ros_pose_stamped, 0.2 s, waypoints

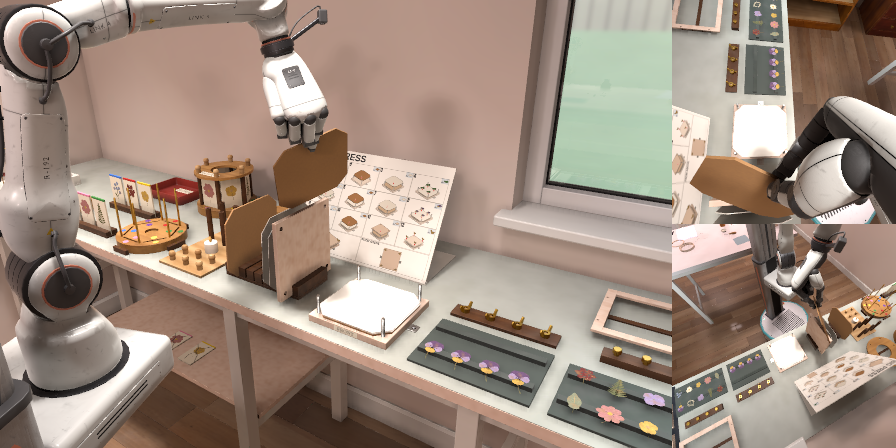R 507 -290 384, 47 15 -87, -64 -62 -45, 0, tips 21 52 177, 24 72 178, 9 64 89, -15 61 79, -32 59 72. Base. Camera -535 -654 664, 88 26 -39, 28 -96 -2
pose: {position: {x: 0.5070, y: -0.2896, z: 0.3838}, orientation: {x: -0.880, y: 0.401, z: -0.191, w: 0.170}}
gripper: {position: 0.0000}
thumb: {thumb_x: 0.0211, thumb_y: 0.0524, thumb_z: 0.1773}
index: {index_x: 0.0238, index_y: 0.0717, index_z: 0.1778}
middle: {middle_x: 0.0088, middle_y: 0.0642, middle_z: 0.0891}
ring: {ring_x: -0.0147, ring_y: 0.0608, ring_z: 0.0794}
little: {little_x: -0.0318, little_y: 0.0591, little_z: 0.0718}
base: {forward: 0.0000, left: 0.0000, turn_left: 0.000}

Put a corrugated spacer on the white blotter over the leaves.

pose: {position: {x: 0.4757, y: -0.3518, z: 0.3700}, orientation: {x: -0.824, y: 0.467, z: -0.248, w: 0.206}}
thumb: {thumb_x: 0.0240, thumb_y: 0.0684, thumb_z: 0.1714}
index: {index_x: 0.0248, index_y: 0.0656, index_z: 0.1748}
middle: {middle_x: 0.0088, middle_y: 0.0634, middle_z: 0.0888}
ring: {ring_x: -0.0150, ring_y: 0.0612, ring_z: 0.0791}
little: {little_x: -0.0313, little_y: 0.0590, little_z: 0.0718}
base: {forward: 0.0000, left: -0.0001, turn_left: 0.000}
